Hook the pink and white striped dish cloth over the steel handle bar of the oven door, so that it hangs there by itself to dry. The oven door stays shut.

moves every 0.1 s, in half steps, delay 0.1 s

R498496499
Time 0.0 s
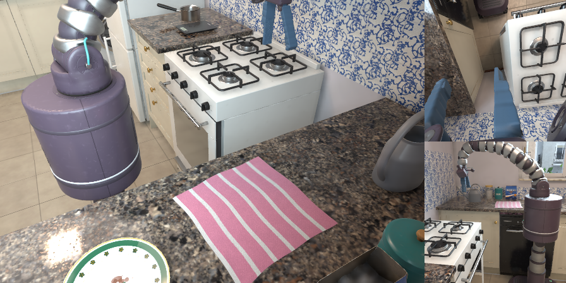C538 R546606523500600500453500589116e493512501

R496498492500502500500
R493500480501506498497
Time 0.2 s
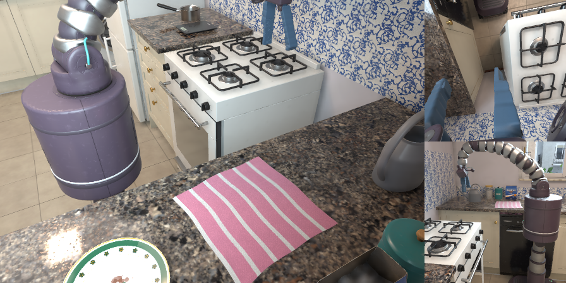C538 R546606523500600500454500589116e493512501

R487504453501512496500
R480510429499518494496
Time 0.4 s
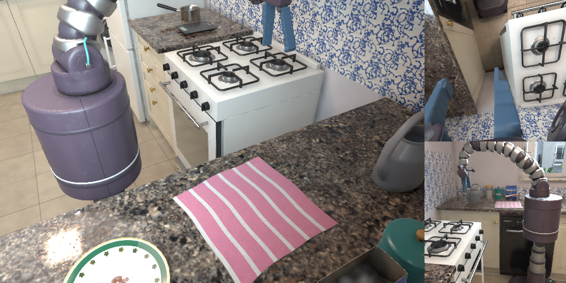C538 R545607518502600500458501591113e492509496

R476512411499524494500
R473512401501526496497
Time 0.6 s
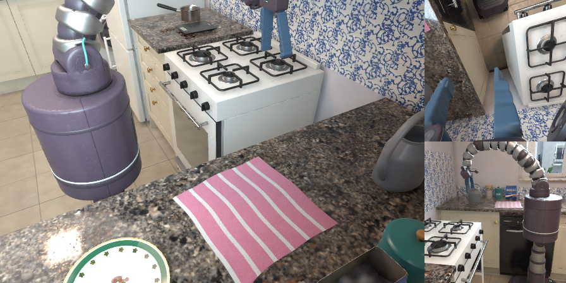C538 R542609509505600499466502594110e489506488

R473512394502528494500
R472514396500528493496
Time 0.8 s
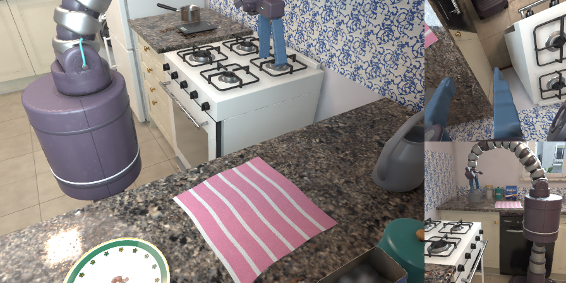C538 R540611497507600500476502597107e486503478

R472514396499528494500
R472516396501528496497
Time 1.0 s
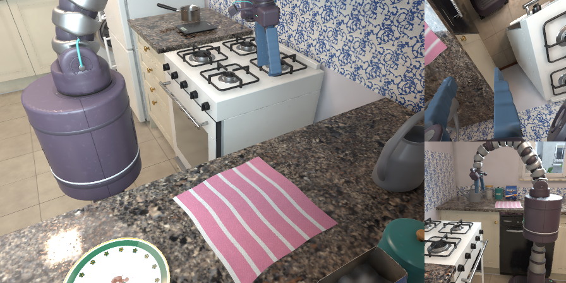C538 R537613488510599499484502599103e484502474

R472516396499528494500
R469516396499528494497
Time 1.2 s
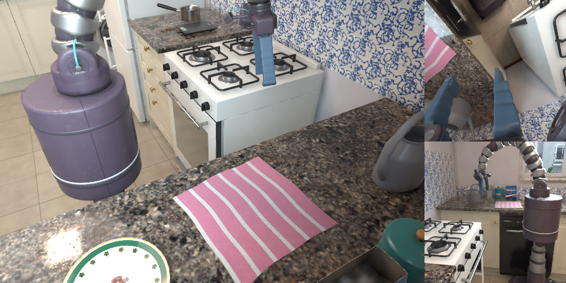C538 R534615474513599498497502600100e480500461

R471516397499528494500
R472516396499528494497
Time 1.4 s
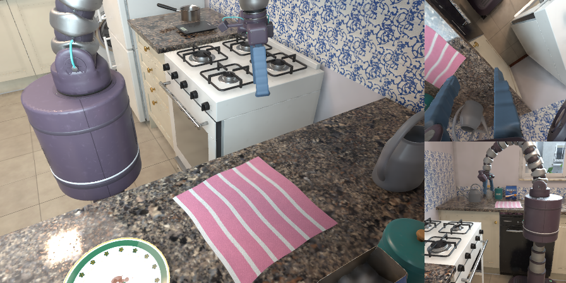C538 R531618462516599497508502600097e477500454

R472514396499528494500
R471516397499528494497
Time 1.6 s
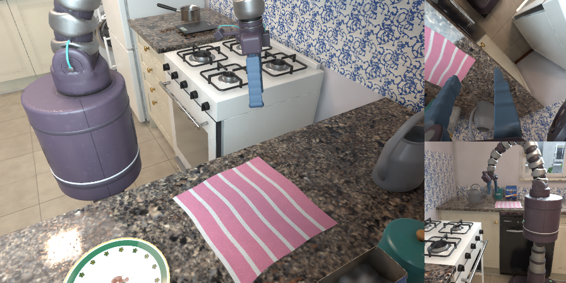C538 R529620451518598496519501598094e474500447

R470516394499530494500
R471516397499528494496
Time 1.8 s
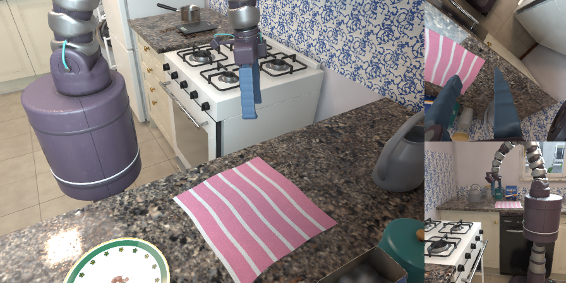C538 R526622439519598494530500596091e472500441

R469516396499528494500
R472514396498528493497
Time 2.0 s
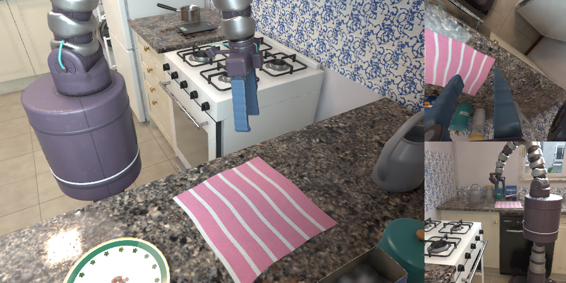C538 R523624427521598492539499592087e469501434

R470516394498530493500
R470516399498528493497
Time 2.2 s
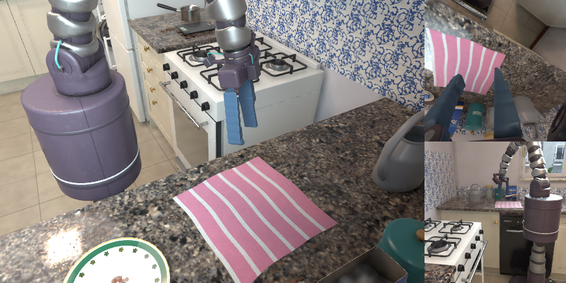C538 R520626415522597490549498587084e467502427

R471516397498528493500
R469516396498528493497
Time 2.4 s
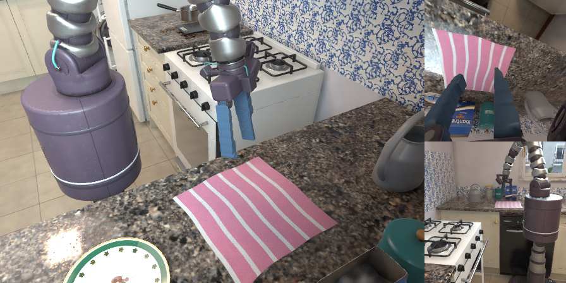C538 R517629404523596488558496581081e465504421

R471522397498528493500
R473528401496530492497
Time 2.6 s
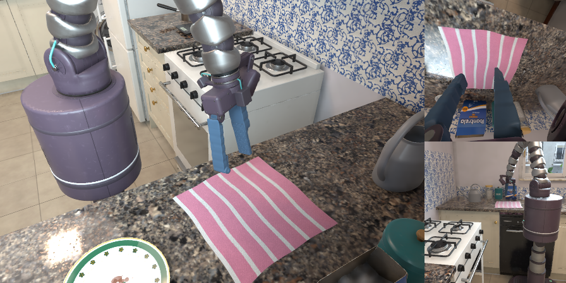C538 R514631392524596486566494575078e463506414

R474534410496528492500
R478540422498526493500
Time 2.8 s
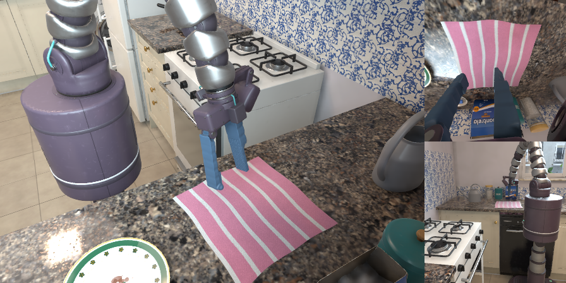C538 R512634384525595483572493569075e463508411

R482536440496520495500
R487526463495512496500
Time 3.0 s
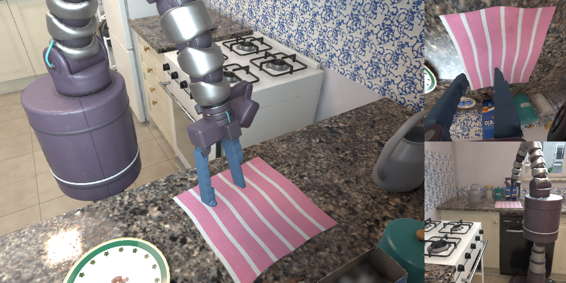C538 R510640375525595481579491561075e464514403

R493510482497508498500
R498500496
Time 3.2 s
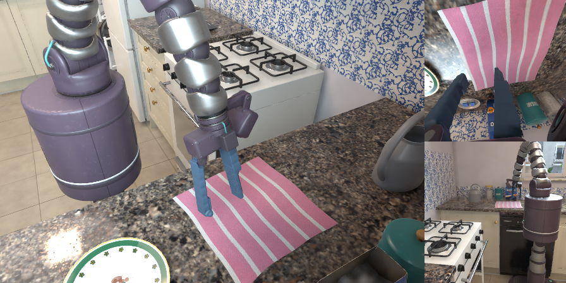C538 R509642372526594480580491559075e464515403

hold
R499498502
